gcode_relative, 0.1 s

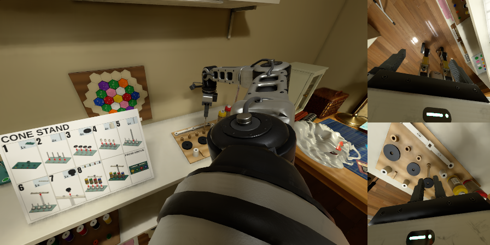R 225 -707 151, 0 0 -100, 20 -98 0, 24. L 340 149 309, 0 0 -100, 0 -100 0, 110. Base. Head -66 35. Camera 76 -80 539, 33 -74 -58, -91 -41 0

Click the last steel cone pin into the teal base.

T1 G91 G1 X0.5 Y-0.2 Z-9.4
